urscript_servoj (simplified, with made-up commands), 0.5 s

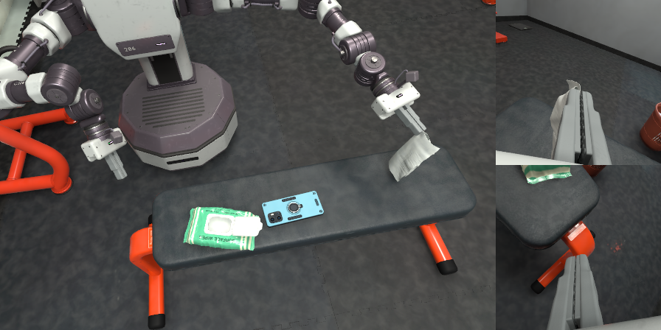R joints 89 33 -79 119 -84 -33 105, 575 -94 511, 60 19 -77, 75 -45 48, 0. L joints 90 79 -102 69 -2 -9 96, 661 711 611, 92 33 -21, 34 -94 0, 2. Torso joints 224. Camera 1094 235 1301, -53 3 -85, 16 98 -7
right: servoj([1.5462, 0.5673, -1.3815, 2.0731, -1.4589, -0.5700, 1.8395])
right: rq_move(255)
left: servoj([1.5782, 1.3792, -1.7805, 1.2076, -0.0363, -0.1634, 1.6765])
left: rq_move(251)
set_torso([0.224])

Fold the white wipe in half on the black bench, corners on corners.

right: servoj([1.5461, 0.5682, -1.3812, 2.0734, -1.4588, -0.5689, 1.8391])
left: servoj([1.5636, 1.3571, -1.7693, 1.0785, -0.0209, -0.0183, 1.6696])
left: rq_move(253)
